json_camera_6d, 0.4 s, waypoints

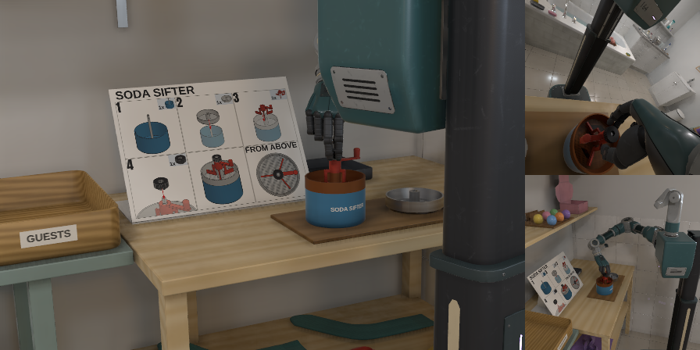R 145 -48 1548, 3 97 23, -20 23 -95, 35, tips 15 22 124, 23 71 125, 6 72 125, -10 41 63, -22 39 58. Base. Camera 466, -3 -97 -23
{"arm": {"position": [0.145, -0.048, 1.548], "rotation": [0.979, 0.016, -0.204, -0.202, 0.235, -0.951], "gripper": 0.035, "thumb": [0.015, 0.022, 0.124], "index": [0.023, 0.071, 0.125], "middle": [0.006, 0.072, 0.125], "ring": [-0.010, 0.041, 0.063], "little": [-0.022, 0.039, 0.058]}, "base": [0.000, 0.000, 0.000]}

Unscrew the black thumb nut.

{"arm": {"position": [0.146, -0.048, 1.546], "rotation": [0.422, 0.194, -0.886, -0.906, 0.124, -0.405], "gripper": 0.035, "thumb": [0.015, 0.022, 0.124], "index": [0.023, 0.071, 0.125], "middle": [0.006, 0.073, 0.125], "ring": [-0.010, 0.040, 0.065], "little": [-0.022, 0.039, 0.060]}, "base": [0.000, 0.000, 0.000]}
